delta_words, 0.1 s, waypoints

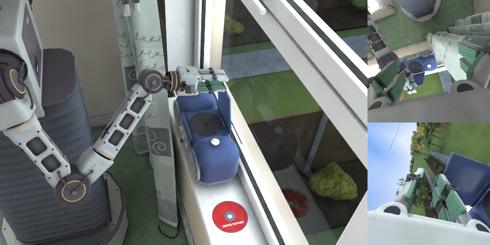R 112 778 977, 95 20 24, -19 98 -4, 30. L -176 572 1099, 0 100 0, -24 0 97, 112. Camera 1101, 0 70 71, 100 1 0

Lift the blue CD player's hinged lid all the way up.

R left 6 up 4 near 2 tipaway 0 open 1 L near 1
